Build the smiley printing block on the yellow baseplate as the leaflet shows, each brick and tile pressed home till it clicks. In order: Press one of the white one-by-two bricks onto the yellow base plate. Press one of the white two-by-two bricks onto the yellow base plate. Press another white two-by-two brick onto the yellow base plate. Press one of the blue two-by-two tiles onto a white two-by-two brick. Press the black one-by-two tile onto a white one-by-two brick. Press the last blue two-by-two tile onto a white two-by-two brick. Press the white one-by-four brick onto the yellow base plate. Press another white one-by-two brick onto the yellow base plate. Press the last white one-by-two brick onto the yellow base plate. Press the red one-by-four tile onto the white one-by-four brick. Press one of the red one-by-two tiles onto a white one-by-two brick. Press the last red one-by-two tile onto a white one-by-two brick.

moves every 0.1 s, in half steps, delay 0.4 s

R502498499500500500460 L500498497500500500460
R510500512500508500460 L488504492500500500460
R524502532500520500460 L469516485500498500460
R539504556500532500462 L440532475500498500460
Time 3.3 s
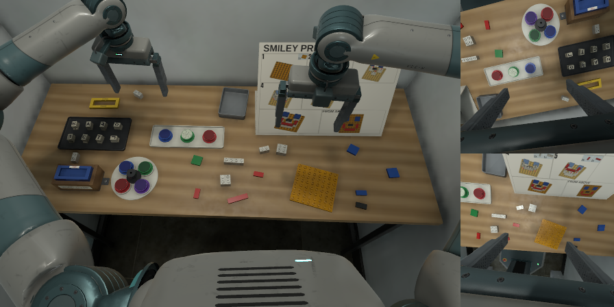C562 R544654346500600500599500488128e624589317 L435665385500600500401500512128e374610327

R551504572500542500500 L416546466500496500460
R557504583500546500500 L400556459500496500486
R559504586502548499500 L390560454500496500500
R561506587502550499500e501508502 L385562453500496500500
R562506589502550499500e495504504 L383562452500496500500
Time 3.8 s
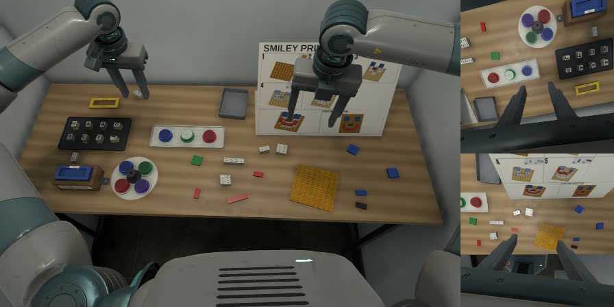C562 R548654352500600500597500477080e625590317 L429668383500600500401500511037e371611324

R562506589503552500500 L385564453500496500500
R562506589503550500500 L385564453501496502500
R564506588502550499500 L385564453501496502500
R562506586502548499500 L385562453501496502500
R556506579502544499500 L386564452500496500500
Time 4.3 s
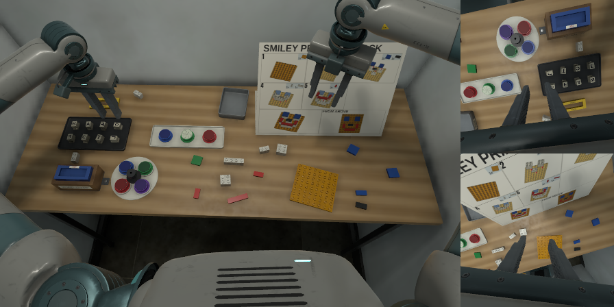C562 R559656369500600499585500447050e626592316 L408681375501600500400501509035e357617309

R547504565502538499500 L386564452500494500500
R533502545503528500500 L396566457
R519500526 L410566461
L431562471500496503500
L455556481
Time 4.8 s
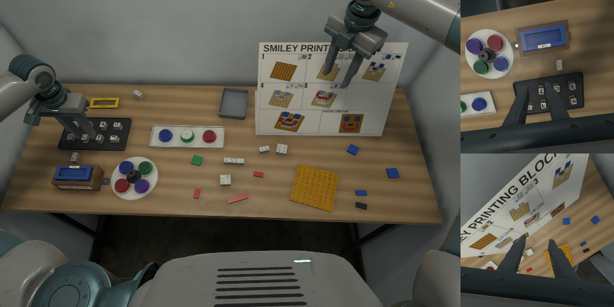C562 R570657387500600499563499422050e623593319 L385694366501600500400501506035e347621291

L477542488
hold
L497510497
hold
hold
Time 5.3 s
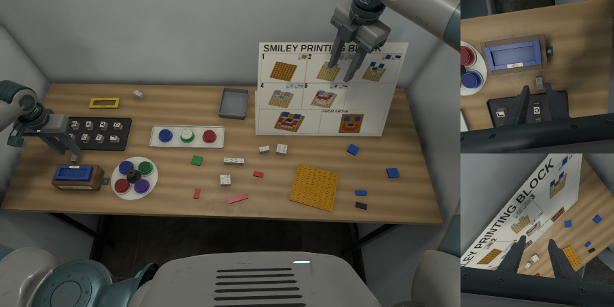C562 R573657391500600500555500416050e621594320 L369707360500600500400500503035e343622281

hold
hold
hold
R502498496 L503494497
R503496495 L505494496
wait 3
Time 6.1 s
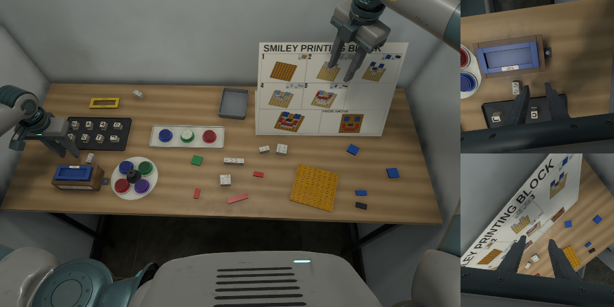C562 R573657391500600500555500416050e621594320 L369709360500600500400500503035e343623280

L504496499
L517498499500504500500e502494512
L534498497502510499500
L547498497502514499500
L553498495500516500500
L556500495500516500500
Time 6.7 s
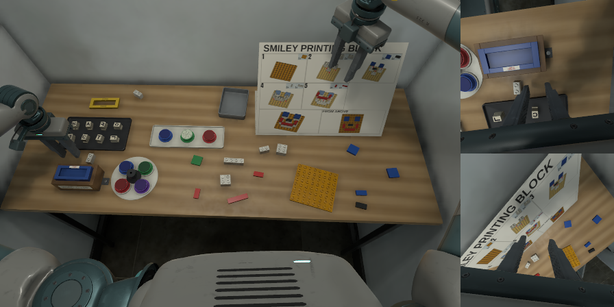C562 R574657391500600500555500416050e622594320 L369709360500600500400500503035e343623280

L553502495500514500500
L539512496500510500500
L523524496
L510532497
L503534497
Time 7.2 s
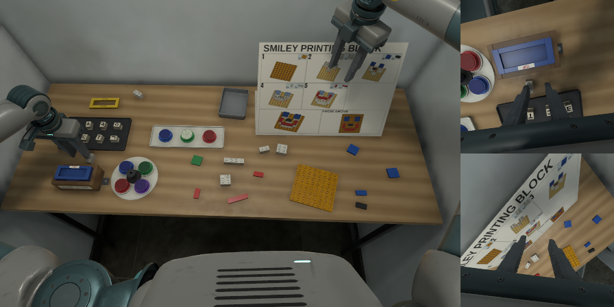C562 R574657391500600500555500416050e622594320 L378709359500600500401500512035e344622283

L502524499
L502514499
hold
hold
hold
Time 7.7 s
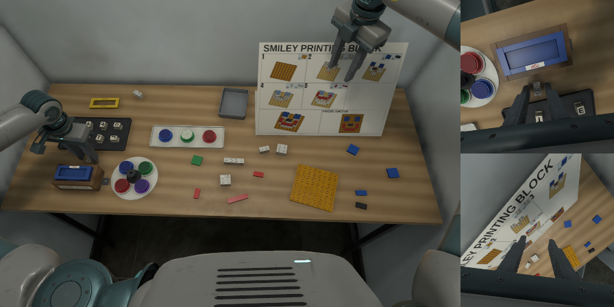C562 R574657391500600500555500416050e622594320 L382714359500600500401500516035e345624285

L502498499500500500466
hold
hold
hold
hold
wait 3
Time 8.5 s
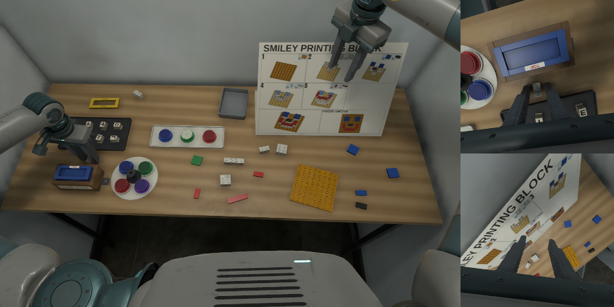C562 R574657391500600500555500416050e622594320 L382716359500600500401500516035e345624286

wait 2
L503468497500504500500
L510440497500510500500
L535414492500520500500
L565410487500528500500
L601428483500534500500
L627454479500538500500
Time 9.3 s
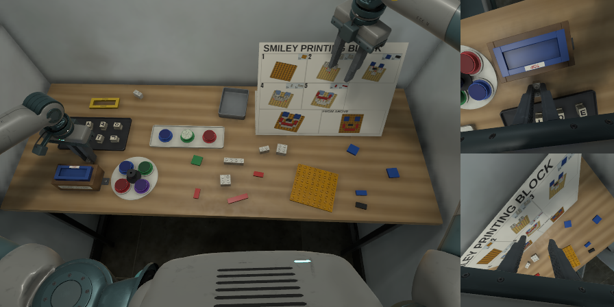C562 R574657391500600500555500416050e622594320 L382715359500600500401500516015e345624286

R502500499 L641476478500538500500e531498571
L647490476499540498500e537502578
L648494474499538498500
L648496474499538498500
L650498476500538500500
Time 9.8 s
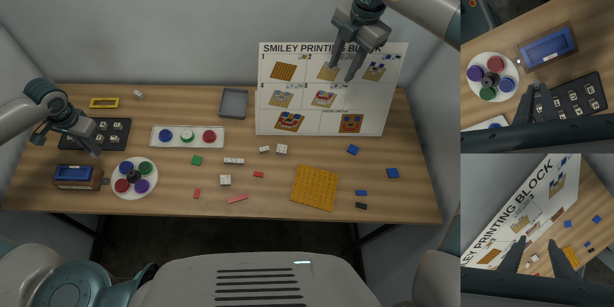C562 R574657391500600500555500416050e622594320 L394701357500600500406500533015e346622288

L650498476500540500500
L650498476500540500500
L650498476499540498500
L651498474499538498500e597508606
L651498474499538498500
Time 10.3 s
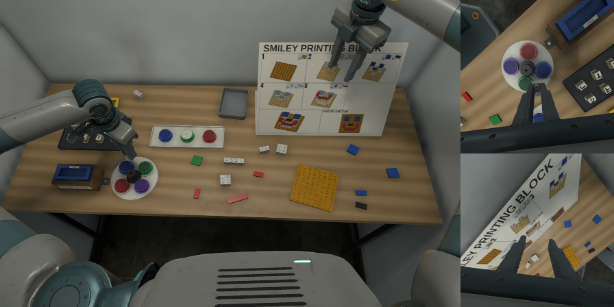C562 R574657391500600500555500416050e622594320 L423700353500600500418500557015e354623304

L650498473502538499500
L648498474502540499500
L650498476502540499500
L648498477500540500500
L648498477500538500500
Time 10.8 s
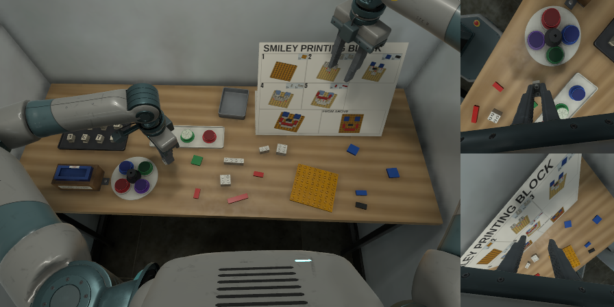C562 R574657391500600500555500416050e622594320 L453700349500600500436500576015e372625325

L648498474499538498500e646508565
L648498474499538498500e647502556
L648498474500538497500
L647498476502538499500
L648496477502538499500
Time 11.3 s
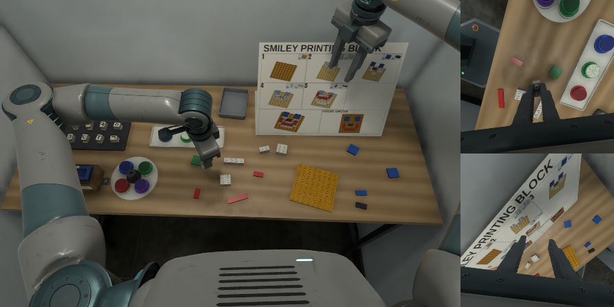C562 R574657391500600500555500416050e622594320 L482700345499600500458500591015e398628343

L648496477502540499500
L648498474500540497500
L648498474500540497500
L646498474502538499500
L645498477502538499500
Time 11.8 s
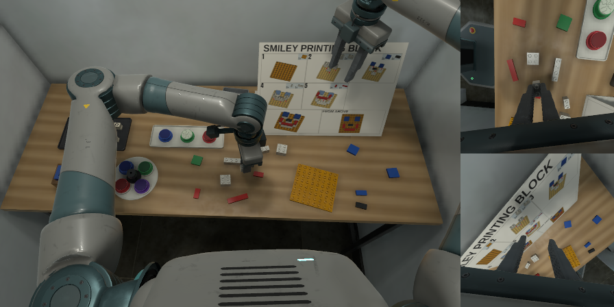C562 R574657391500600500555500416050e622594320 L511700341499600500483500599015e428628353

L642502477502538499500e642496479
L631510478502534499500
L611518482500530497500
L578528487500524497500
L548536491500518497500
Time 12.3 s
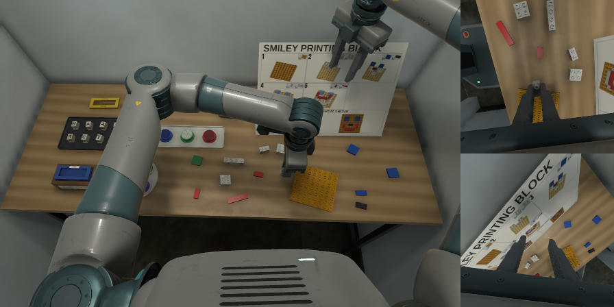C562 R574657391500600500555500416050e622594320 L540700336499600500510501600015e458629353

L522530495
hold
hold
hold
hold
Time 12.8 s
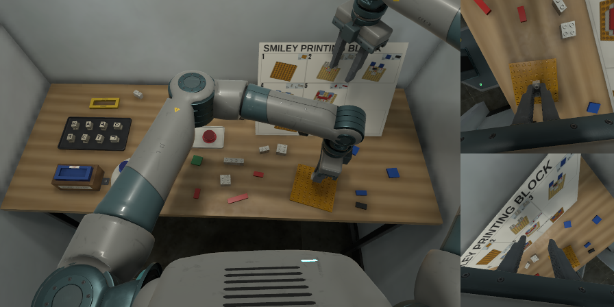C562 R574657391500600500555500416050e622594320 L561704333500600499530501596015e478631349

hold
hold
L496498498
hold
L494498500
L496498498
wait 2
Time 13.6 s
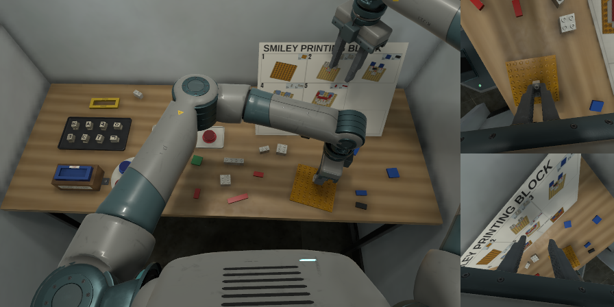C562 R574657391500600500555500416050e622594320 L562707333500600500531500595015e479632348

L497512497
L497526497
L496534498
L496532498
L496524498
L497518497
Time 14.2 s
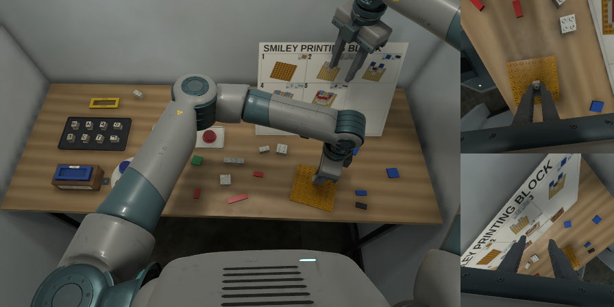C562 R574657391500600500555500416050e622594320 L562707333500600500531500595015e478632348

L499512498
L499510498
L499510498
L499514498
L499514498500502500500
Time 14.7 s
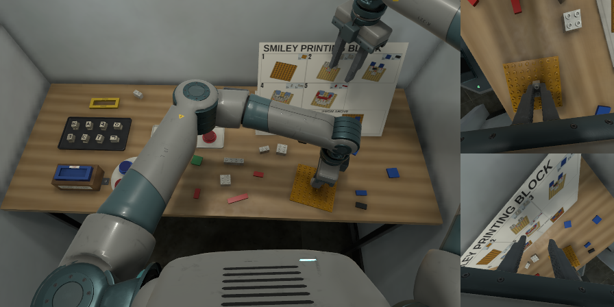C562 R574657391500600500555500416050e622594320 L561713333500600500531500595015e478636348

hold
hold
hold
L499504498
L499496498
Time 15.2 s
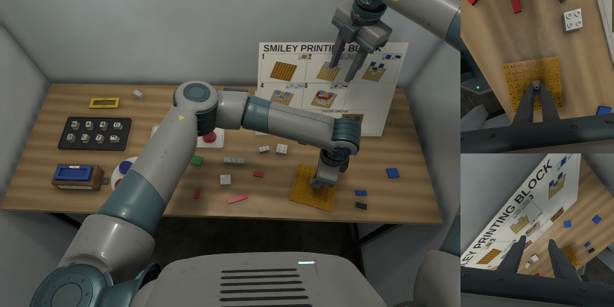C562 R574657391500600500555500416050e622594320 L562713333500600500532500595015e479637348

L499494498
L500494500
L499496498
L499500498
L497504497
L497508500
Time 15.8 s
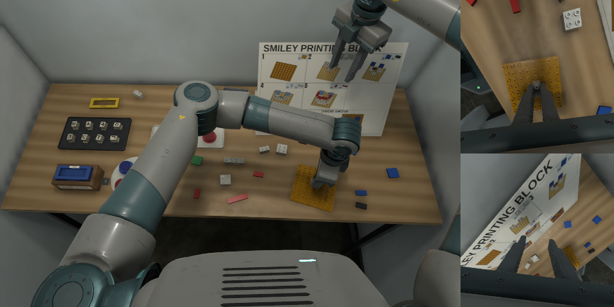C562 R574658391500600500555500416050e622594320 L562713333500600500532500595015e479637348

L497510500
L497512500
hold
hold
hold
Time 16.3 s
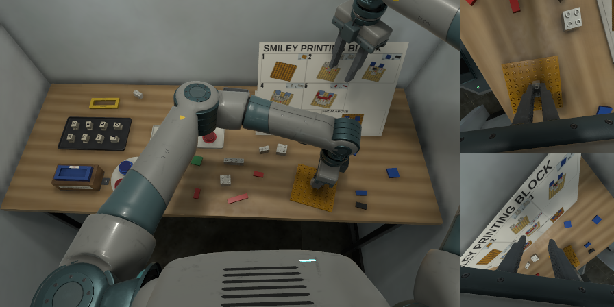C562 R574657391500600500555500416050e622594320 L562714333500600500532500595015e479637347

L497502500
L497498500500500500510
L497496500500500500507
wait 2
L499492496
L497474497
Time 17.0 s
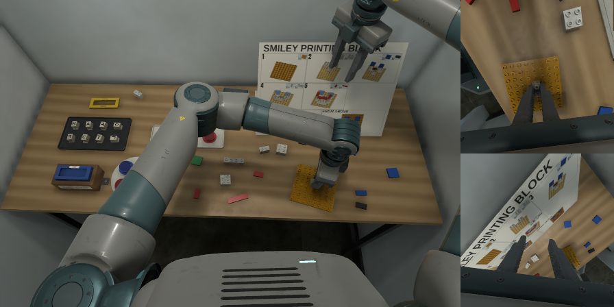C562 R574657391500600500555500416050e622594320 L562714333500600500532500595019e479637347

L496452501
L480436522500496500500e478458514
L462434548500494500500
L440450574500492500500
L427468593500492500529
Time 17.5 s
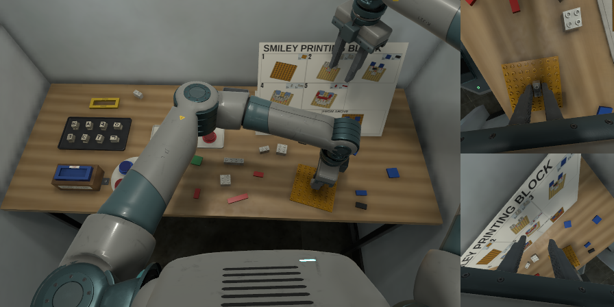C562 R574657391500600500555500416050e622594320 L562713333500600500532500595022e479637348

L419486600500492500500
L419496602500492500500
L425508594500492500500
L433518582500492500500
L451530560
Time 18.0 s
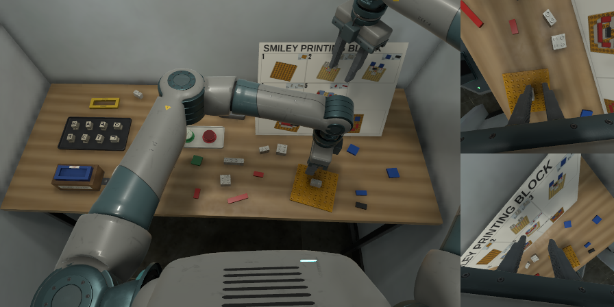C562 R574657391500600500555500416050e622594320 L555703343500600500529500596039e470630351

L467534538503496500500
L483528520
L491516508
hold
hold
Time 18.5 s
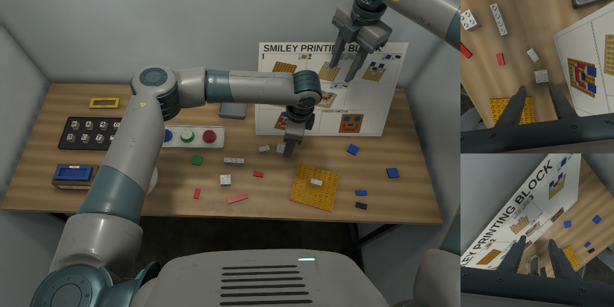C562 R574657391500600500555500416050e622594320 L541705361500600499524501597051e456630353

hold
L497514500
L496528501e500516497
L496538501e505522496
L497536500e505520496
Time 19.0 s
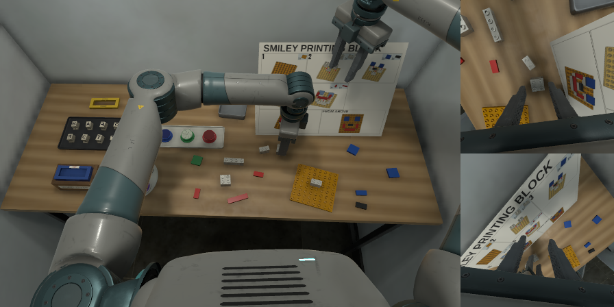C562 R574657391500600500555500416050e622594320 L539709363500600500523500597051e455632353

L497528497e503516497
L497518497
hold
hold
hold
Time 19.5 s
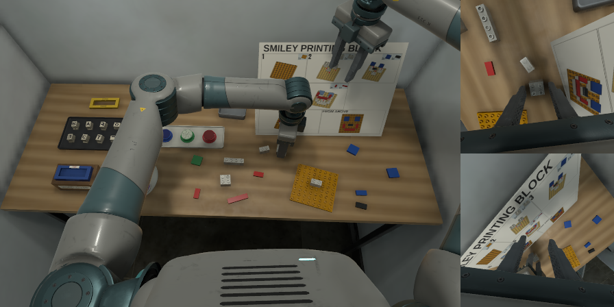C562 R574657391500600500555500416050e622594320 L538714364500600500523500597051e455635353

L499498498500500500460
L499498498500500500460
L499498498500500500461
hold
hold
hold
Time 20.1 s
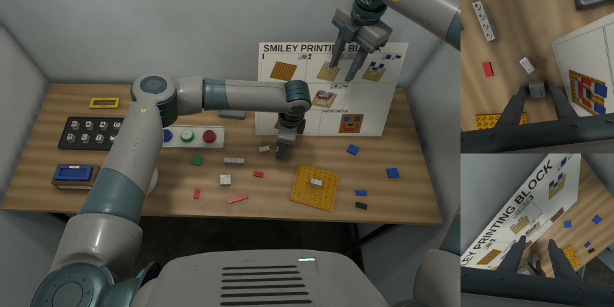C562 R574657391500600500555500416050e622594320 L538716364500600500523500597039e455636353

L497472497
L499444493
L506416474499504498500
L513410447500506500500
L526426413500508500500
L535452387500508500500e540476498
L541476369498508501500
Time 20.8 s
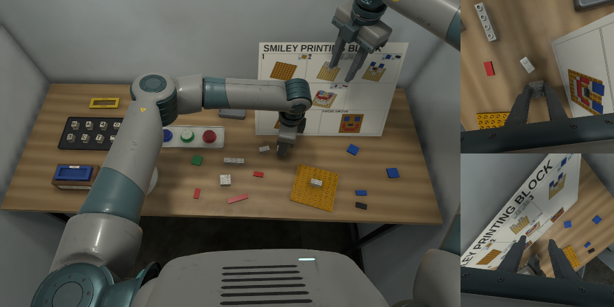C562 R574657391500600500555500416050e622594320 L538713364500600500523500597031e455634353

L543492365498508501500
L538506371
L532518386499506498500
L524530417
L515538446499504498500
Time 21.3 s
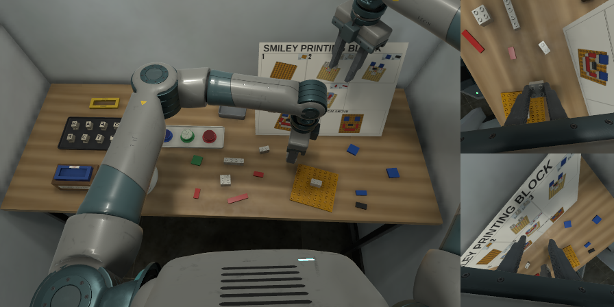C562 R574657391500600500555500416050e622594320 L544701348500600501527499596031e459628353

L507530471
L501518486
hold
hold
hold
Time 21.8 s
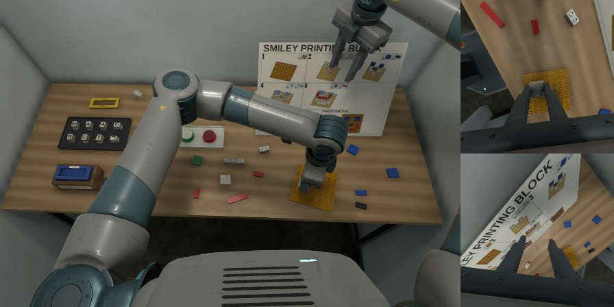C562 R574657391500600500555500416050e622594320 L550704328500600500531500595031e469631351

L497512500
L497526500
L497534500500502500500
L499532498
L499524498
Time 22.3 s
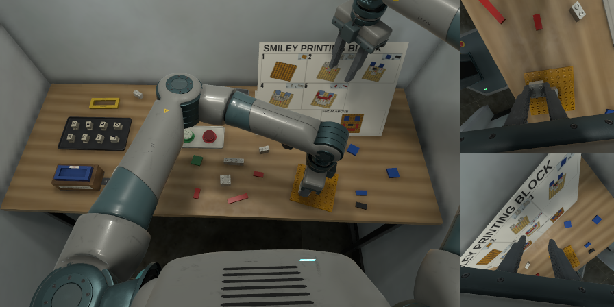C562 R574657391500600500555500416050e622594320 L551707326500600500531500595031e470633351

L499516498
L499512498
L499512498
L499514498
L497518497
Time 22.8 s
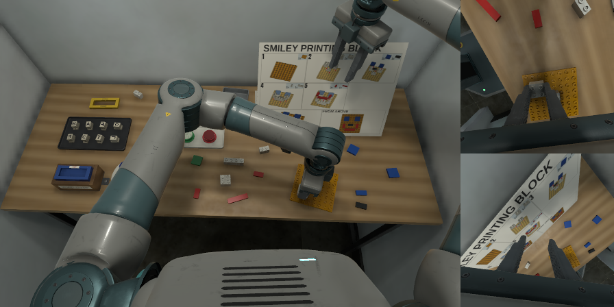C562 R574657391500600500555500416050e622594320 L551713326500600500532500595031e470637350

hold
hold
hold
L496506498
L496498498500500500510
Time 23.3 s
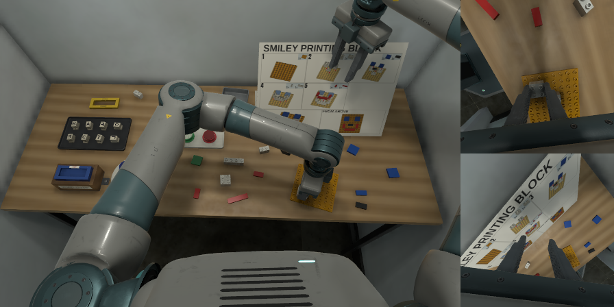C562 R574657391500600500555500416050e622594320 L551715326500600500532500595031e470638350

L496498498500500500507
L499496498
hold
L497490497
L497472497e498480504
L494450500500496500500e494466508
L475432505500484500500e475456513
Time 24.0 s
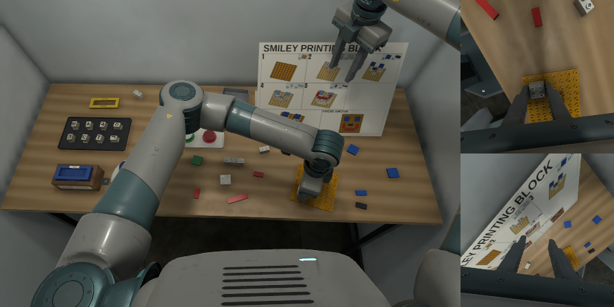C562 R574657391500600500555500416050e622594320 L551715326500600500532500595038e470638350

L448426510500472500500
L421436515500460500500
L399452520500454500513
L389468520500452500500
L385476521500452500500
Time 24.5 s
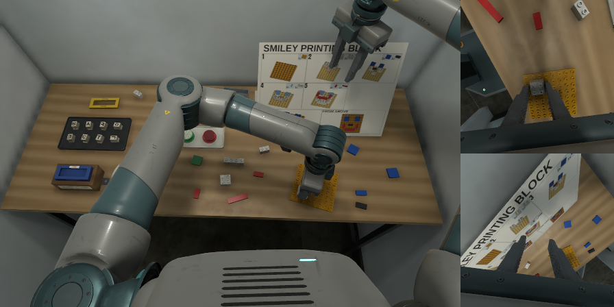C562 R574657391500600500555500416050e622594320 L550709327500600500530500595038e469634351

L385480521500452500500
L383480523498452501500
L383482523498452501500
L383482523498452501500
L387482522500454500500
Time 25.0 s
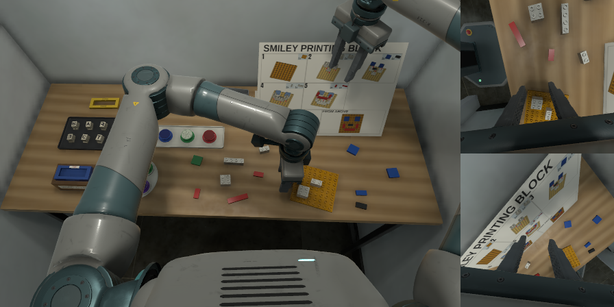C562 R574657391500600500555500416050e622594320 L532700330500600500501500600051e451629354

L396484520500456500500e391486479
L412486517500464500500
L431488514500470503500
L455492506
hold
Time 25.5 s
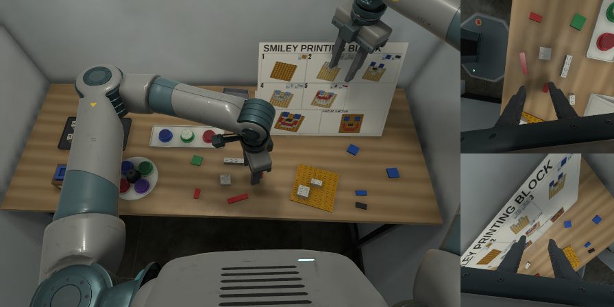C562 R574657391500600500555500416050e622594320 L510696335500600500469500595051e426628352

L492498499500496500500
hold
hold
hold
hold
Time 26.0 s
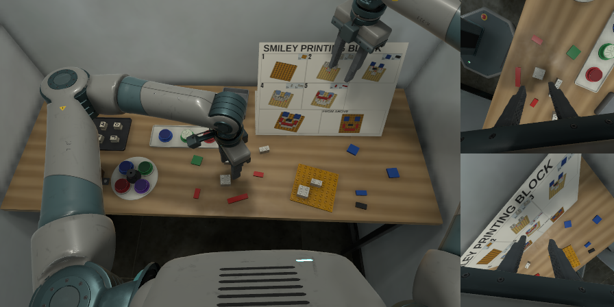C562 R574657391500600500555500416050e622594320 L497694338500600500452500588051e413626349

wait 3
B499503496
B497510486
L500498497 B494521470
L497498497 B492533455
B490543442
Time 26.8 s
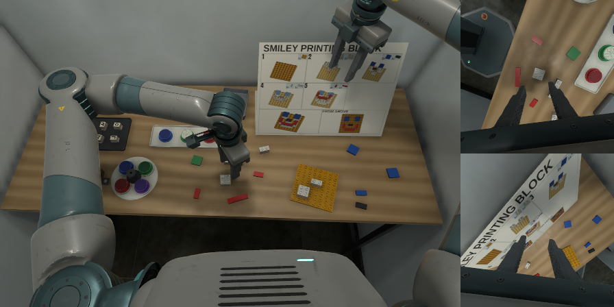C562 R574657391500600500555500416050e622594320 L496694338500600500451500587051e412626349

B488549433
B487553427
B487554426
B488552427
B489547433
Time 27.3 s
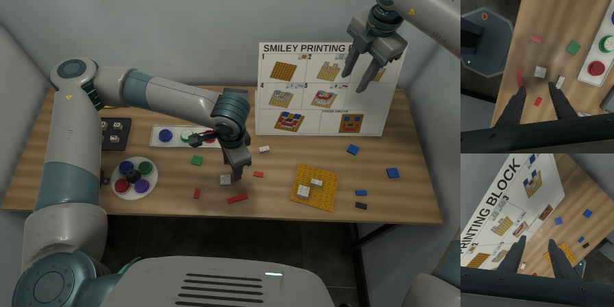C562 R581657380500600500544500410050e620594304 L498694336500600500462500592051e416626358

B491541443
B492532456
B494521470
B497509486
hold
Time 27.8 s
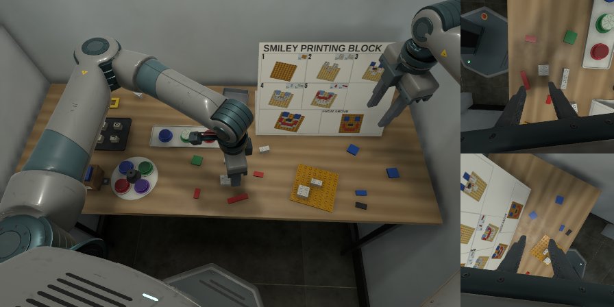C562 R591657353500600500520500402050e609594269 L499694332500600500487500599051e426626374

hold
hold
hold
hold
hold
